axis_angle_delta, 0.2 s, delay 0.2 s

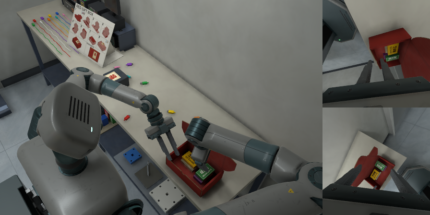R 517 -81 1103, 42 2 -91, -84 -36 -40, 110. L 477 82 950, -2 -67 -75, 99 -9 5, 32. Base. Camera -17 -401 1988, 45 52 -73, 76 -65 1

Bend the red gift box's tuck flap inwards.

right position: 4.6 6.3 -0.2; rotation: 0.41 -0.33 -0.85 21.3
left position: -0.5 -2.1 -4.6; rotation: -0.45 0.45 0.77 7.5
